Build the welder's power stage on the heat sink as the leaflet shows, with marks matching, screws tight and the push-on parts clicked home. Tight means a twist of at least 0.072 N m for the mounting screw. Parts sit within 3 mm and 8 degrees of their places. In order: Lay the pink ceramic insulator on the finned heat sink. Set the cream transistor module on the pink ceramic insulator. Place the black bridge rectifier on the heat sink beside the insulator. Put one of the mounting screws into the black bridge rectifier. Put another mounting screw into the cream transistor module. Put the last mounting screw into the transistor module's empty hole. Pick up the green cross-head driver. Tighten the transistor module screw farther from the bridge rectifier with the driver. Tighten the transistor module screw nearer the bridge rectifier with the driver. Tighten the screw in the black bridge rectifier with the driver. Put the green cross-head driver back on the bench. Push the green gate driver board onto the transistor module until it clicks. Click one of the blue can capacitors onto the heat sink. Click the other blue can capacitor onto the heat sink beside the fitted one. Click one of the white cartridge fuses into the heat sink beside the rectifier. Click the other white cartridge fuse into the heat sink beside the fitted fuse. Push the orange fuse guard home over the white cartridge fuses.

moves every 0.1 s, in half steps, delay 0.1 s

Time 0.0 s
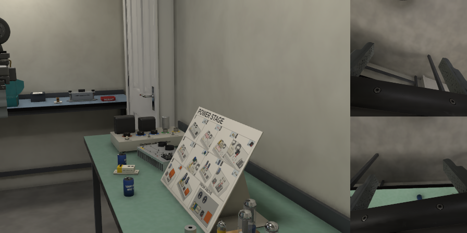C511 R382548494500600500451500587110e396458438 L329557569500600500451500587110e307461620

hold
R500494500 L500494500
R500480500e500482500 L500480500e500480500
R500462500e500462500 L500462500e500462500
R498448499e500448500 L500448500e500450500
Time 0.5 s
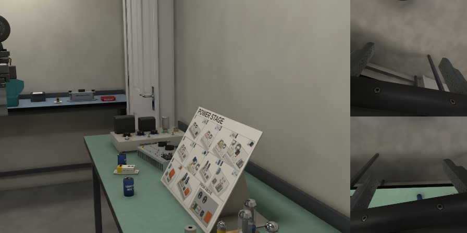C511 R383544494500600500451500587110e396454437 L329554569500600500451500587110e307457620

R498446499e498448499 L498446499e498448499
R498448499e498450499 L498448499e498450499
R500460500e503458503 L500460500e504458499
Re503474503
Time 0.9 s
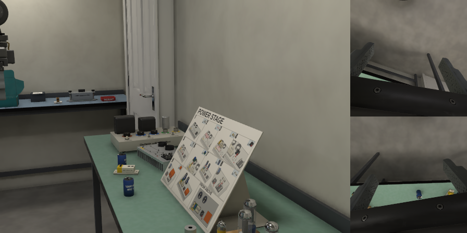C511 R382534494500600500451500587110e396445437 L329544569500600500451500587110e307447620

hold
hold
hold
hold
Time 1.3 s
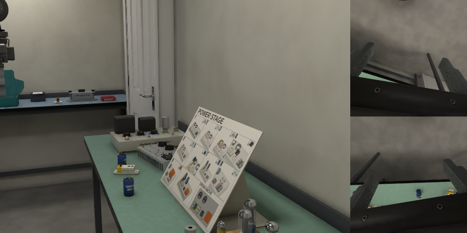C511 R382534494500600500451500587110e396444438 L329543569500600500451500587110e307447620

L498498499
R500500500500510500460 L505504504500490500500
R507506498500532500460 L516516514501468498500
R511512498500556500460 L530528525501444498500
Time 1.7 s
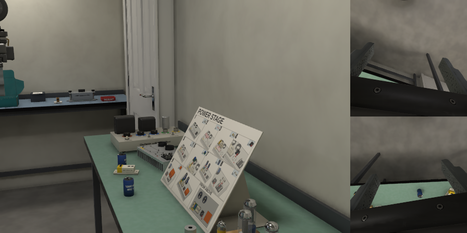C511 R383534494500600500458500591090e396444438 L330544570500600500444500583110e308448621

R514516496500576500470 L536534531503424499500
R514516496500586500500 L538534532503414497500e513526505
R512514496500592500500 L534534531505408498500e515522501
R510512495500592500500 L533530528505408498500e515522499
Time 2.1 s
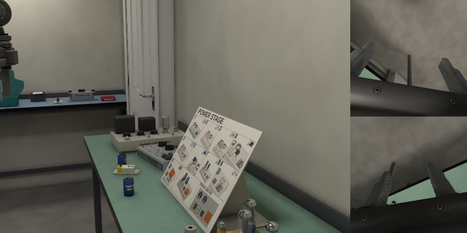C511 R385537494500600500503500600060e398446437 L336550576501600502413500549110e310452622

R510512495500594500500 L530528525504408499500e517524500
R510512495500594500500 L528526524504408499500e515522501
R511512498500594500500 L528526524504408499500
R510512497500594500500e504508495 L526526524504406499500
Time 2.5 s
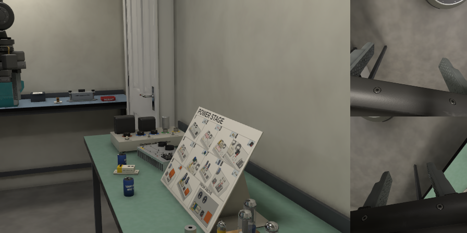C511 R387540493500600500567500574060e399449436 L342556581498600505402499482110e313458622

R510510497500594500500e503508497 L524524523504408499500
R508510496500594500500e503508497 L522524522504408501500
R508510496500592500500e503508497 L521522520504408501500
R510510497500592500500e503508497 L521522518503408503500
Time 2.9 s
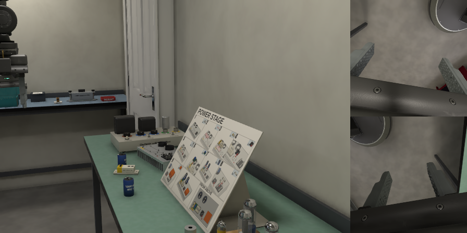C511 R389541492500600500596500529060e400450436 L346561585495600506425500433110e315462622

R510510497500592500500e503508497 L521522518503408503500
R510510497500594500500e503510497 L521524518503408503500
R510510497501592498500e505512498 L521522518501408503500
R510510497501594498500e505510498 L522522516501408504500
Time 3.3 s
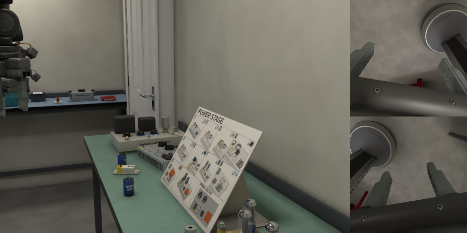C511 R391544492500600500595500468060e400452435 L350565588489599503478500403110e317468623

R508510496500594500500e505510498 L522520516499408504500
R510512497500594500500e505512498 L522522516499408504500
R510512497500592500500e505514498 L522522516499408504500
R510512497500592500500e503510497 L524522517499410504500
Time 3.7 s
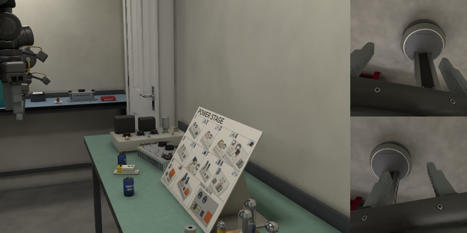C511 R393546491500600500552500414060e402455434 L355570592488599493545500411110e316476626

R510512497500592500500e503510497 L525522515499408504500
R512514496500592500500e505514498 L524522517497408501500
R512516496500592500500e506514496 L525520515497408501500
R512514496500586500500e506512496 L524522517497408501500
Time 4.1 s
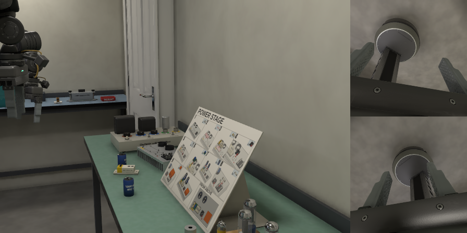C511 R395549490500600500493500400060e402457434 L360574595492599485588500453110e314484630

R512514496500572500500e504510495 L526522517496408501500
R510510497500552500500 L528522518496408501500
R505506498500526500500 L529522520496408499500
L530524519496408499500
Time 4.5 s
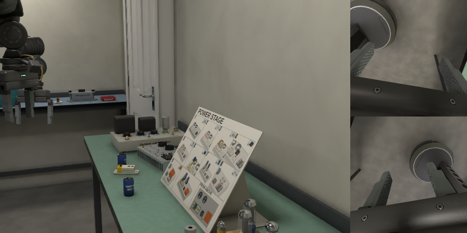C511 R397551490500600500457500410060e403459433 L365578598502598481599500513110e310491633

L531524521496406499500
L531524521497408497500
L530524525497408497500
L531526526497408497500e488532504
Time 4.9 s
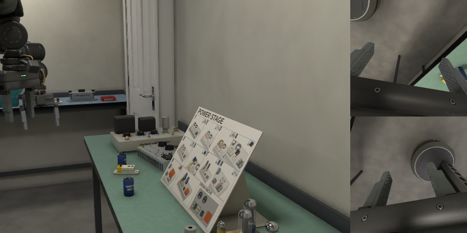C511 R397551489500600500457500410060e403459433 L371583603515598484574500568110e307499636

L531526526497406497500e496530499
L535528529499406496500e504526493
L534530531499408496500
L535532533499408496500
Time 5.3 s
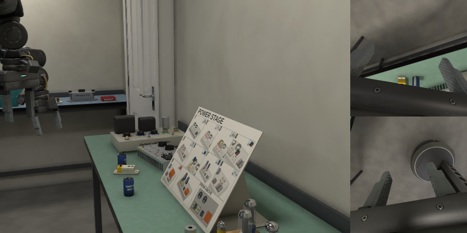C511 R397551490500600500457500410060e403459433 L378588608524597495520500598110e308505635

L536534536499408496500
L536534536501414496500
L533530533501428496500
L524522523501450496500
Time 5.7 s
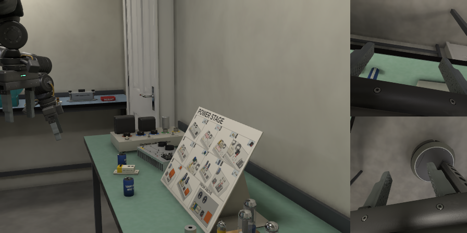C511 R397551490500600500457500410060e403459433 L385595615525596509465500594110e313511629

L513512513
L503504503503492499500
hold
L498500499500500500500
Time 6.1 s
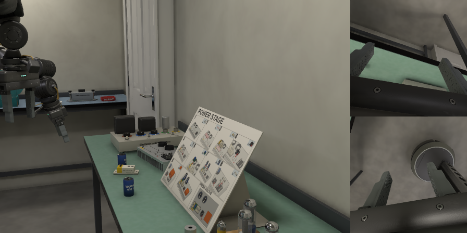C511 R397551490500600500457500410060e403459433 L386597617525596513454500589110e314513627

hold
B504500500
B510500500
B519500499
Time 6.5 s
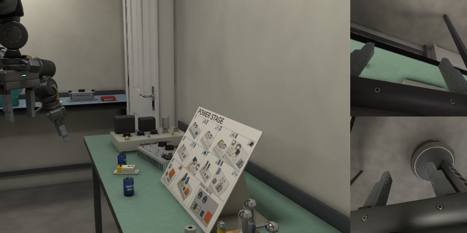C511 R398551490500600500457500410060e405459434 L387596617525596513454500589110e316513628

B527500499
B534500499
B541500499
B548500498
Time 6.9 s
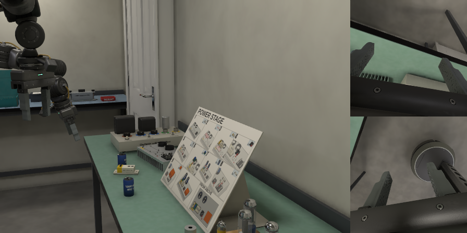C511 R410551497500600500457500410060e416459440 L400596624525596513455500589110e328513635

B554500498
B558500498
B562500498
B566500498
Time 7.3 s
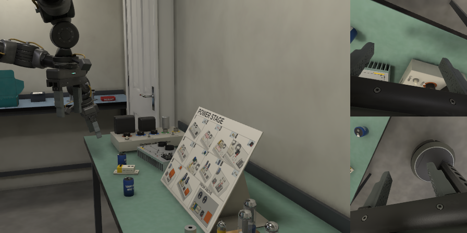C511 R431551508500600500456500410060e437459451 L421596635525596512455500589110e350513646

B568500498
B569500498
B569500497
B568500497
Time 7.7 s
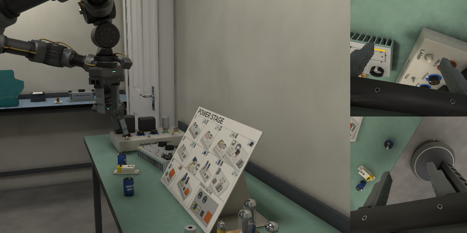C511 R457551521500600500456500410060e462459465 L448597649525596512456500590110e376513660

B566500498
B563500498
B560500498
B556500498
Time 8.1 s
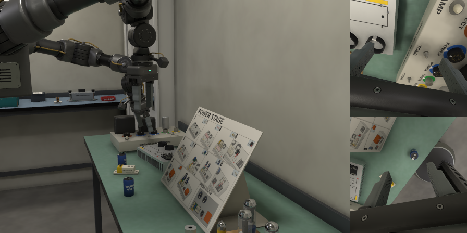C511 R481551533500600500455500410060e486459477 L473597661525596512456500590110e401513673

B550500498
B544500498
B537500499
B530500499
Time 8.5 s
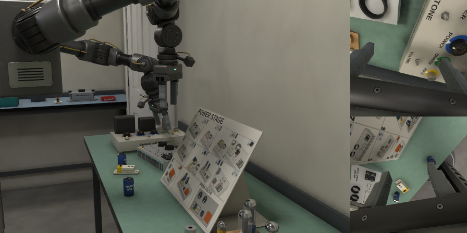C511 R498551542500600500455500411060e502459485 L490597669525596512457500590110e418513681

B522500499
B514500500
B505500499
B501500492
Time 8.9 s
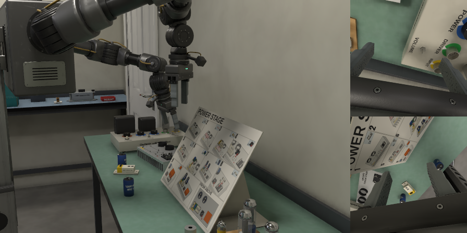C511 R504551545500600500455500411060e508459488 L497597672525596512457500590110e424513684

B499500477
L499496496 B500500459
R502502494 B500500445
L506500493 B500500435
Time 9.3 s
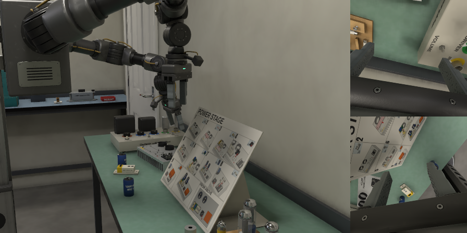C511 R501551531500600500446500416060e500459474 L508596659526596509467500594110e438513678

B500500431
B500500431
B500500437
B500500446
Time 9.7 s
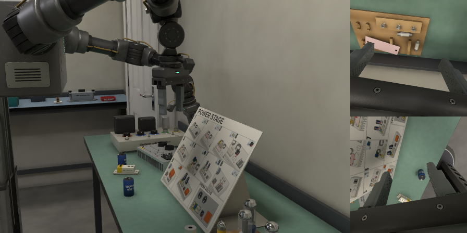C511 R495551506500600500430500428060e482459450 L526596629527596504486500599110e462513663

B500500461
B500500478
R502500504 L500500504
R500498506 L498500506
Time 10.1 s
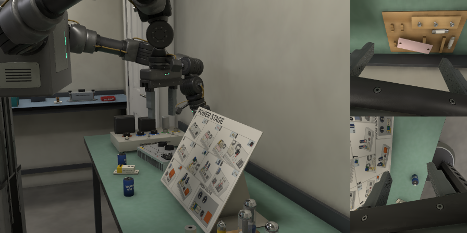C511 R491551496500600500425500434060e474459442 L532596617527596502494500600110e470513656

L498500506
hold
hold
hold
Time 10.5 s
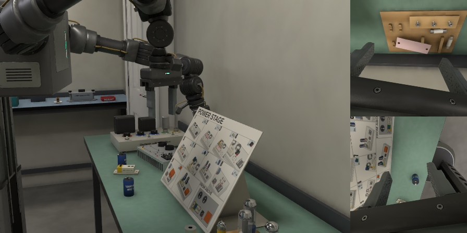C511 R491551497500600500425500434060e474459443 L532597618528596502493500600110e470513656

E507507
E527528
E553554
E571572
